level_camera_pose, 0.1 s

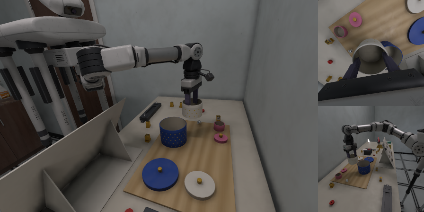R 128 269 604, 0 100 0, -60 0 -80, 65. Base. Camera 461, -4 40 91, 100 9 0
R532567401500600500440500420065 B500500500

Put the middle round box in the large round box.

R530570409500600500440500420068
